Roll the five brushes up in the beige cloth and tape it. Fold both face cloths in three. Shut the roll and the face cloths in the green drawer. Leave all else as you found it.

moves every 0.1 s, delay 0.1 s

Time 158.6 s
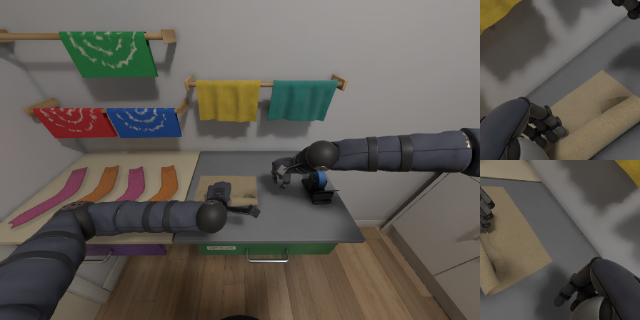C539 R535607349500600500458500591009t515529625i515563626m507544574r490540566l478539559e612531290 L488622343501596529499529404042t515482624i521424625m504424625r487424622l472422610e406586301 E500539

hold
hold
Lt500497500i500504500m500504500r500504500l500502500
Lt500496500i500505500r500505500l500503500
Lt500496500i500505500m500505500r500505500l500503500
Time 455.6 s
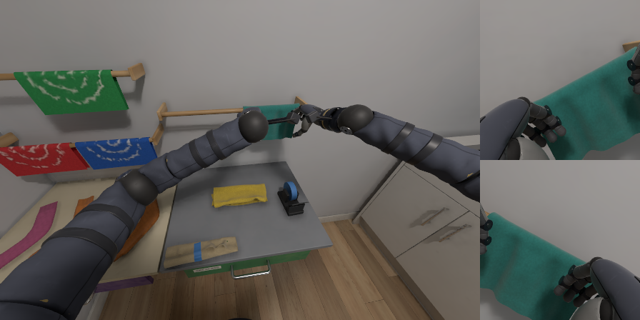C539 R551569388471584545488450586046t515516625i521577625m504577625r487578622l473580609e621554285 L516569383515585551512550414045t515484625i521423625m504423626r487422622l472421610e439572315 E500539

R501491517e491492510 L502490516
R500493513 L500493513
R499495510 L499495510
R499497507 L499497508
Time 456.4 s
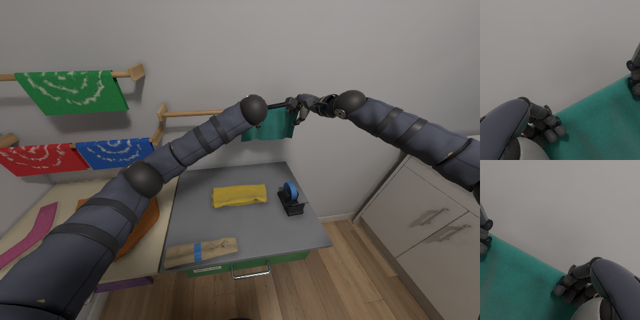C539 R551565398471584545488450586045t515516625i521577625m504576625r487578622l473580609e615551292 L517565393515584551512550414045t515484625i521423625m504423626r487422622l472421610e443567316 E500539

L500499502m500499500
R499500502m500502501
L499500502
Rm500503501 Lm500498500
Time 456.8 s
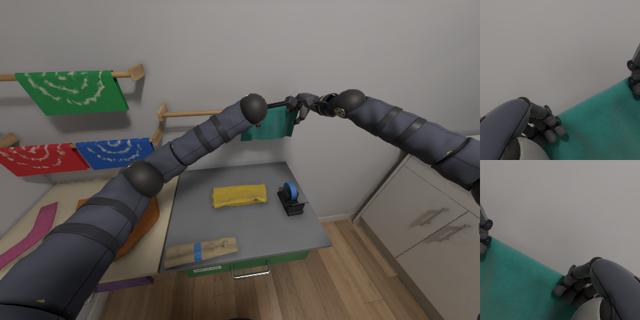C539 R551564399471584545488450586045t515516625i521577625m504575625r488577622l473580609e615551292 L517564394516584552512550414045t515484625i521423625m504424625r487422622l472421610e443567317 E500539

Rm500504501
hold
Rr500502500 Lm500498500
Rm500504500
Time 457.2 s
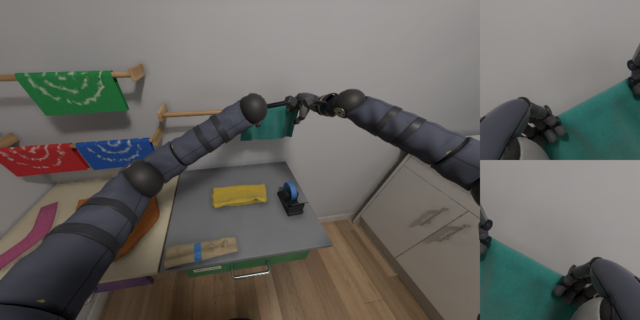C539 R551564399471584545488450586045t515516625i521577625m504576625r488577622l473580609e615551292 L516564394516584552512550414045t515484625i521423625m504424625r487422622l472421610e443567317 E500539

Lm500497500r501500500
Rm500505500
hold
hold
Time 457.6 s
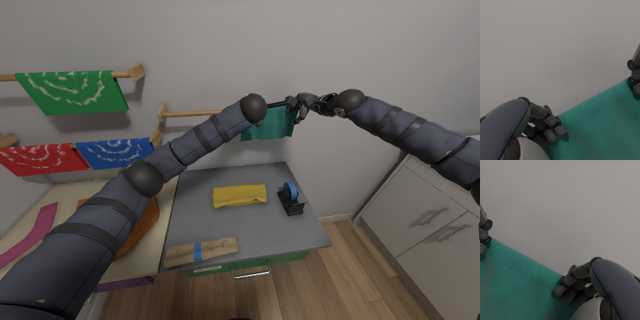C539 R551564399471584545488450586046t515516625i521577625m504577625r488578622l473580609e615551292 L516564394515584552512550414046t515484625i521423625m504423625r488423622l472421610e443567317 E500539

R499500502m500504501 L500500502
R499499502 L500498502r499500500
R499497502 L500496502m499498501
R500496502m500504501 L499496502
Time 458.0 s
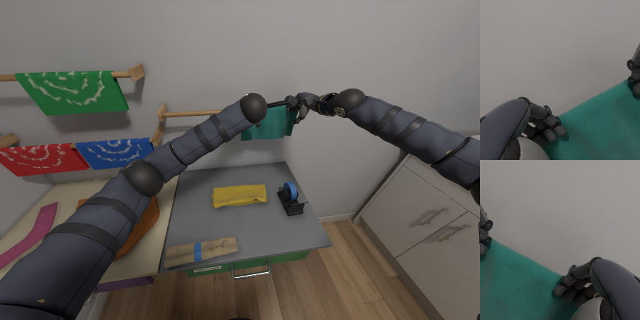C539 R551563399471584545488450586046t515516625i521577625m504577625r488578622l473580609e615551293 L516563394515584552512550414046t515484625i521423625m504422625r488423622l472421610e444566317 E500539

R500495503 L499496502r500499500
R499496503 L499495502
R499496503 L500495503m500498501
R499496504m500503501 L500496503
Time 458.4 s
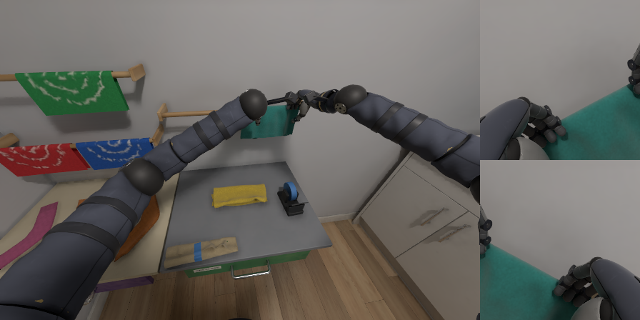C539 R551561400471584545488450586046t515516625i521577625m504578625r488578621l473580609e614550293 L516561395515584552512550414046t515484625i521423625m503422625r487422621l472421610e444565317 E500539

R499496504 L499497504m501499500
R499497504 L499498504m501500500
R499498505 L499498505
R499498506m500501500 L499497505
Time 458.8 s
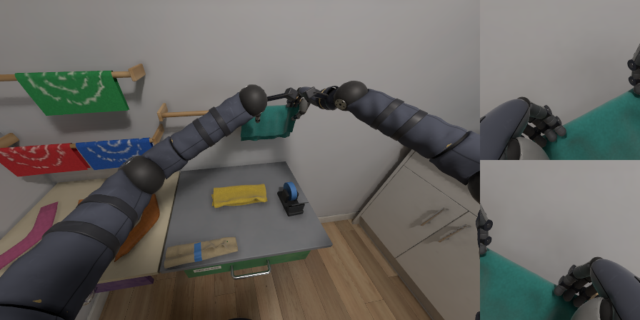C539 R551559401471584545488450586047t515516625i521577625m504579626r488578621l473580609e613549294 L516559396515584552512550414046t515484625i521423625m504422626r487422621l472421610e445564317 E500539

R499499506r499501500 L499498505
R499499506 L500499506
R499500505m500499500 L500499506
R499500505 L499499505
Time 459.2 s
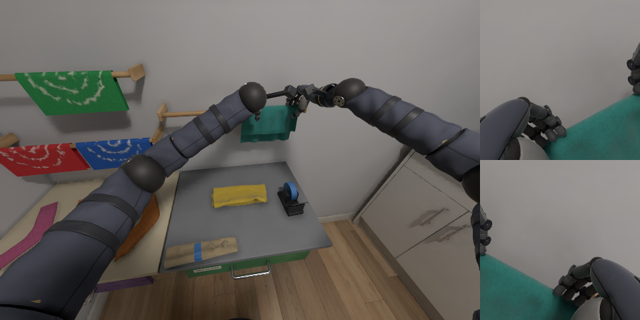C539 R551558403471584545488450586047t515516625i521577625m504579626r487579622l473580609e611549295 L516558398516584552512550414046t515484625i521423625m504422626r487422621l472421610e446563317 E500539

R499500505r501499500 L499500505m499500500
R499501505m499499500 L499501505
R499501504 L499501504
R500501503m500499500 L500501503m500501499
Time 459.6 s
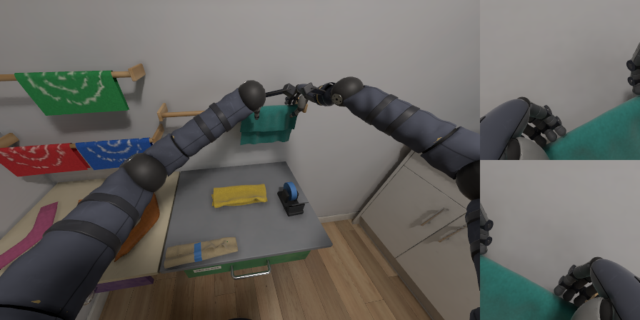C539 R550559405471584545488450586047t515516625i521577625m504578626r488578622l473580609e610549297 L516558400515584552512550414046t515484625i521423625m504422626r487422621l472421610e446563317 E500539

hold
Rm500499500 L500500500
hold
Rm500499500
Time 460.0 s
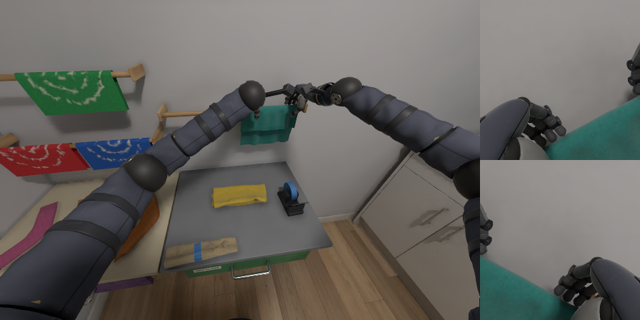C539 R550559406471584545488450586047t515516625i521577625m504578626r488578622l473580609e610549297 L516559401516584552512550414046t515484625i521423625m504423625r487422622l472421610e446563317 E500539

Rm500498499
R500500500
hold
hold
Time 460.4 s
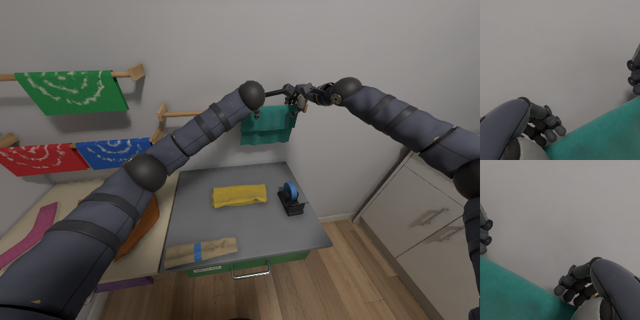C539 R550559406471584545488450586046t515516625i521577625m504577625r488578622l473580609e610549297 L516559401516584552512550414046t515484625i521423625m504423625r487422622l472421610e446563317 E500539

hold
Rm501499500
hold
hold
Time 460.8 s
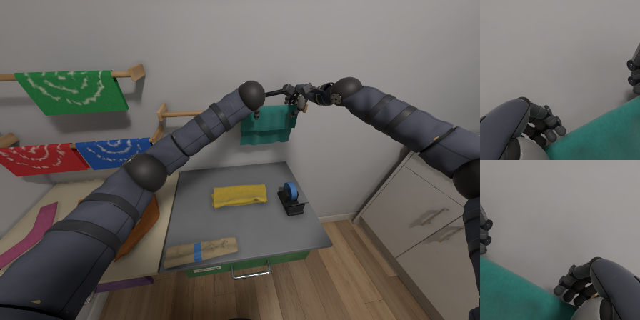C539 R550559406471584545488450586046t515516625i521577625m504577625r488578622l473580609e610549297 L516559401516584552512550414046t515484625i521423625m504423625r487422622l472421610e446563317 E500539

hold
hold
hold
Rm499499500
hold
